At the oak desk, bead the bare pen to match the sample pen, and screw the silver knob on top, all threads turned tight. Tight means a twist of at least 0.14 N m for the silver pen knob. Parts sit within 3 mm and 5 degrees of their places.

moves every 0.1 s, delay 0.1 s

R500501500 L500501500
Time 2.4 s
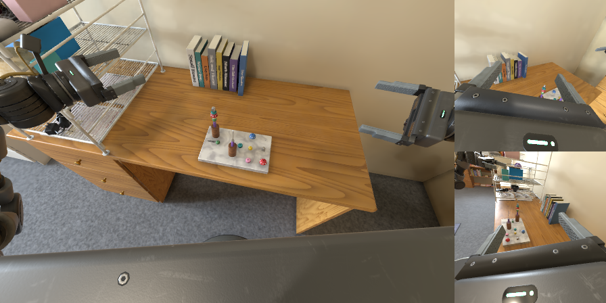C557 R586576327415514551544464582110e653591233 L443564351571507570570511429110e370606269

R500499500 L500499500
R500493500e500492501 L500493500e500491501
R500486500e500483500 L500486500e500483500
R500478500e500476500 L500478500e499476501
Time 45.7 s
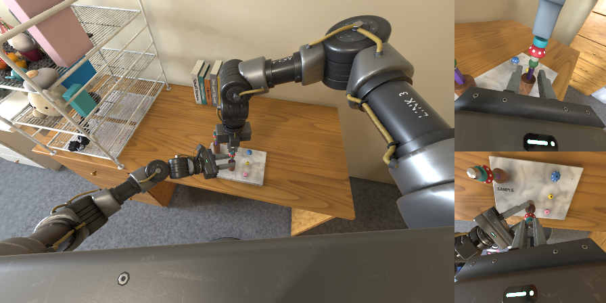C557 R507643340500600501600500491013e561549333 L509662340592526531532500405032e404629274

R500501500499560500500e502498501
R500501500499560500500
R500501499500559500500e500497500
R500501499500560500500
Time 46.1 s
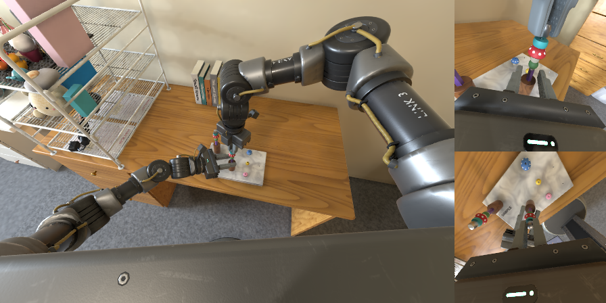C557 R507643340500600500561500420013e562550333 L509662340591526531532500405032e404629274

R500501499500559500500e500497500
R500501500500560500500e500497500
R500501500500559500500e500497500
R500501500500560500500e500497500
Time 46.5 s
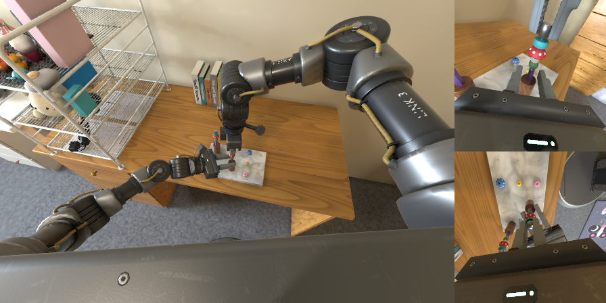C557 R507643340500600500483500401013e562550333 L509662340591526531532500405032e404629274

R500501500500560500500
R500501500500559500500e501500500
R500501500500559500500e501500500
R500501500500556500500
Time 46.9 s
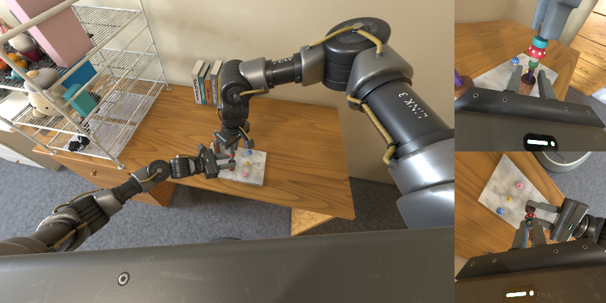C557 R507643339500600500416500445013e562550333 L509662340591526531532500405032e404629274

R500501500500538500500
hold
hold
hold
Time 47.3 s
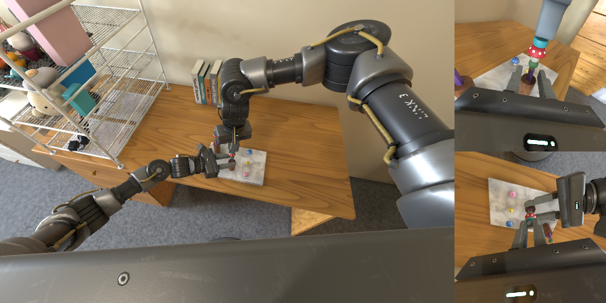C557 R507643340500600500403500476013e563551333 L509661340591526531532500405032e404629274

R500501500500500500510 L500501500500500499468
R500501500500501500508
hold
hold
hold
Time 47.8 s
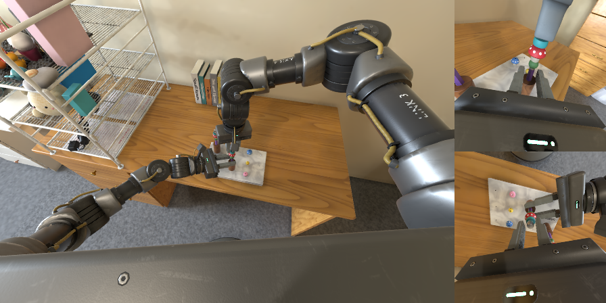C557 R507643339500600500403500477021e563551333 L509661340592525531532500405010e404629274

hold
R499501500500487500500e498493501
R500501500500465500500
R500501500500448500500
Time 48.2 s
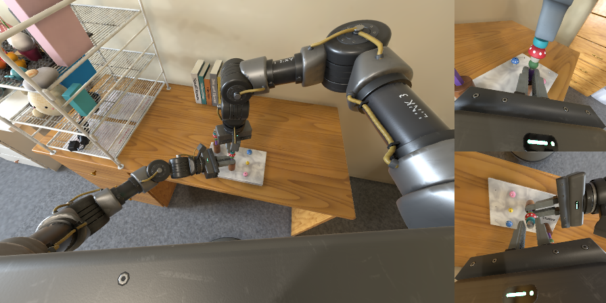C557 R507644340500600500409500458021e562551333 L509663340592526531532500405009e404629274

R500502499500441500500e494484499
R500501500500440500500
R500500501501440500500
R500500500500440500500
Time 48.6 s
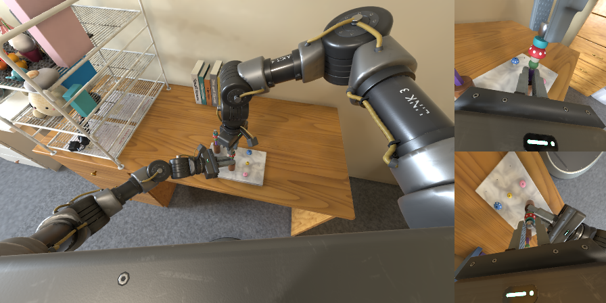C557 R507643339500600500470500404021e560545333 L509662340592525531532500405009e404629274

R500501500500441500500e493484498
R500501500500440500500
R500501500500441500500
R500501500500440500500
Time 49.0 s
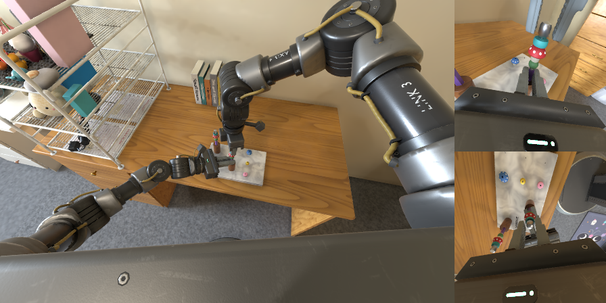C557 R507643340500600500541500409021e557540332 L509662340592525531532500405009e404629274

R500501500500440500500e490483496
R500500500500440500500
R500500500500440500500e497492498
R500501500500441500500
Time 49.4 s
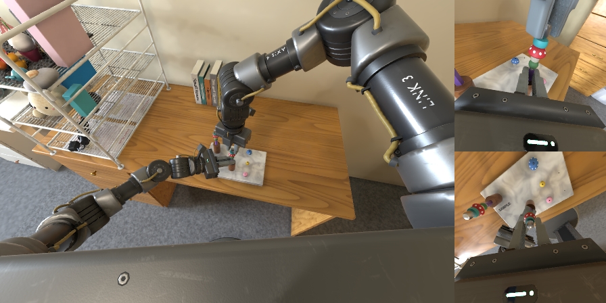C557 R507643339500600500595500469021e554534331 L509662340592525531532500405009e404629274

R501501501500441501500e502499500
R501501500500441500500
R500501500500440500500e503501501
R499501500500440500500
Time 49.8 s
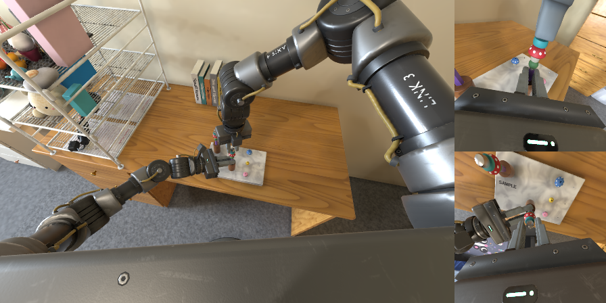C557 R507643340500600500582500558021e553534331 L509662340592525531532500405009e404629274

R500501500500441500500e504502501
R500501500500440500500
R500501500500440500500e502499500
R500501500500440500500e502498500
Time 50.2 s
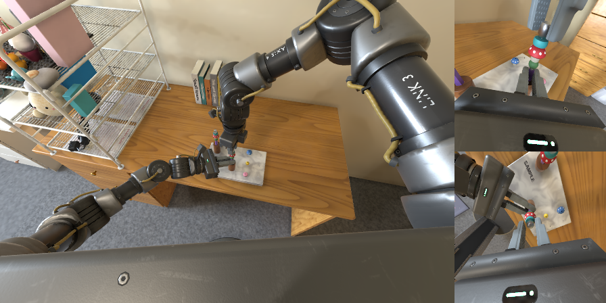C557 R507643340500600500523500597021e553534331 L509662340592526531532500405009e404629274

R500501500500440500500e501499500
R500501500500440500500e501499500
R500501500500440500500e501499500
R500501500500440500500
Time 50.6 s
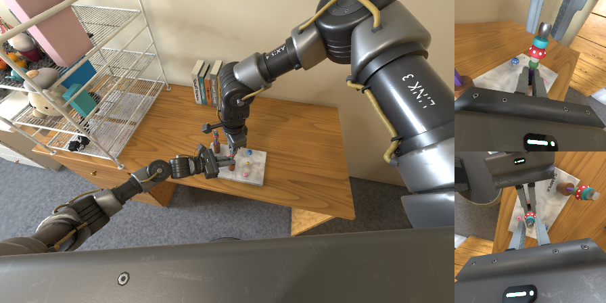C557 R507643340500600500443500582021e554534331 L509662340592525531532500405009e404629274

R500501500500441500500
R500501500500453500500
R500501499500475500500
hold
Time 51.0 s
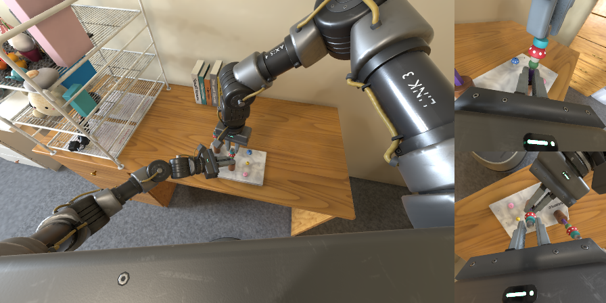C557 R507643340500600500403500523021e552532330 L509662340592525531532500405009e404629274

hold
hold
R500501500500500500479
hold
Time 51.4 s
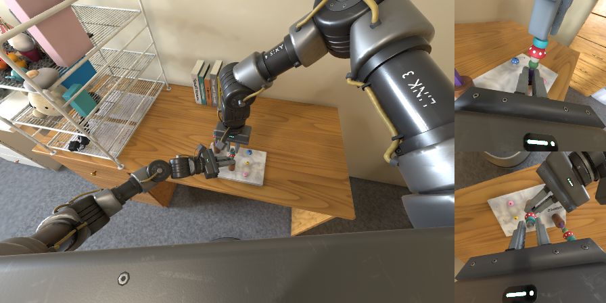C557 R507643339500600500403500523018e552531330 L509662340592525531532500405009e404629274

hold
hold
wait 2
R500501500500512500500
R500501500500534500500
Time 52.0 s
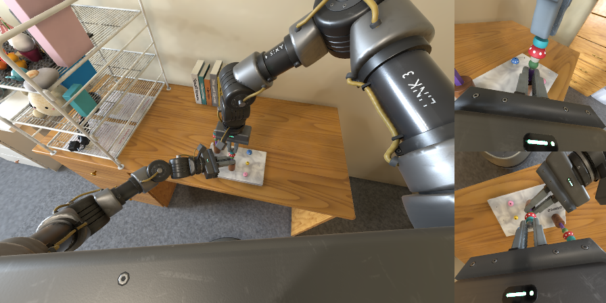C557 R507643339500600500403500524013e552532330 L509662340592525531532500405009e404629274

R500501500500551500500
R500501500500557500500
R500501500500558500500
R500501500500558500500e509511503
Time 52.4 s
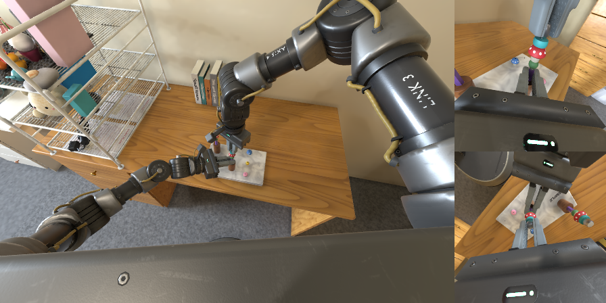C557 R507643339500600500440500580013e555537332 L509662340592525531532500405009e404629274

R500501500500558500500
R500501500500558500500
R500501500500558500500e508510502
R500501500500559500500
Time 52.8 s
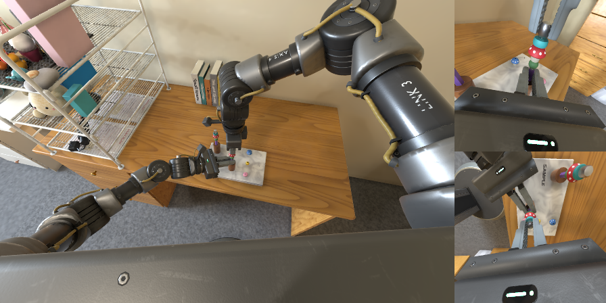C557 R507643340500600500516500599013e558542333 L509662340592525531532500405009e404629274

R500501500500558500500
R500501499500558500500
R500501499500558500500
R500501499500558500500e505509501
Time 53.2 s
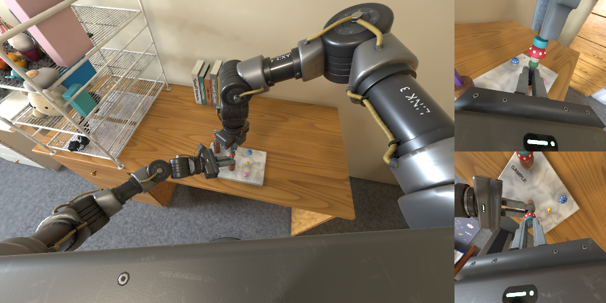C557 R507643340500600500583500556013e561548333 L509662340592525531532500405009e404629274

R500501500500558500500
R500501500500559500500e501500500
R500501500500558500500
R500501499500558500500e500495500
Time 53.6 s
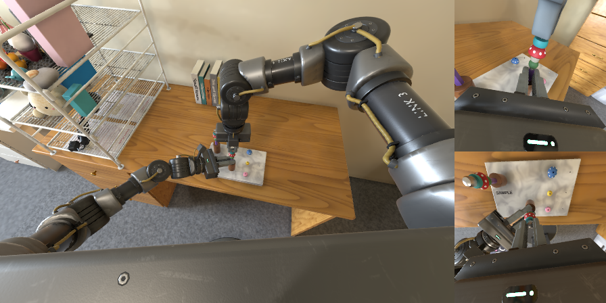C557 R507643340500600500598500479013e562550333 L509662340592525531532500405009e404629274

R500501499500558500500e500497500 Le499500500
R500501500500558500500e500496500
R500501500500559500500e500497500
R500501500500558500500
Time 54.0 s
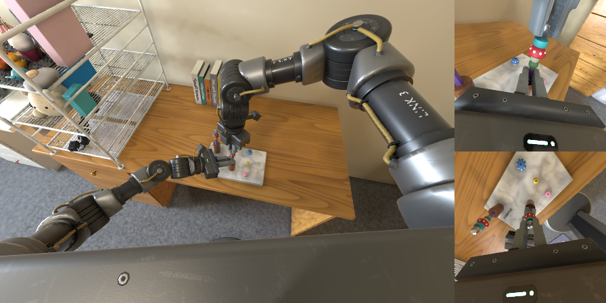C557 R507643340500600500543500410013e562549333 L509662340592525531532500405009e404629274

R500501500500558500500e500498499
R500501500500558500500
R500501500500558500500e498496500
R500501500500559500500e499498500 Le501497500
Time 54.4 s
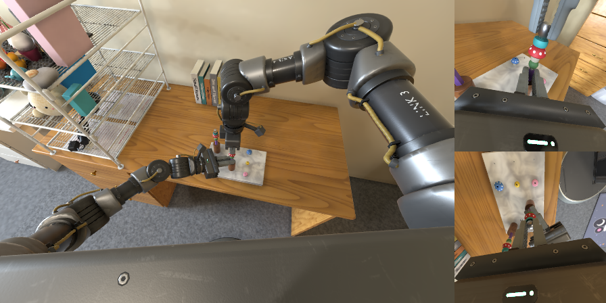C557 R507643340500600500475500403013e562549333 L509661340592525531532500405009e404628274

R500501500500559500500
R500502500500559500500e503509500 Le498505500
R500501500500546500500e501502500 Le498500500
R500501500500524500500
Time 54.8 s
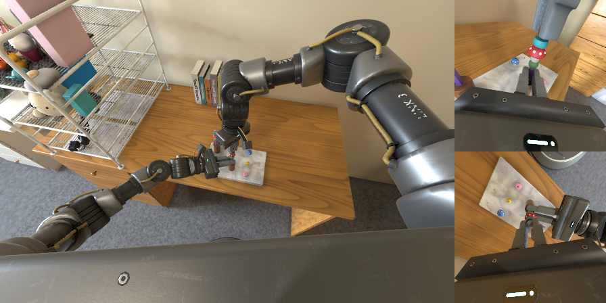C557 R507643339500600500410500457013e562551333 L509662340592525531532500405009e404629273

R500501500500507500500
hold
hold
R500501500500500500510
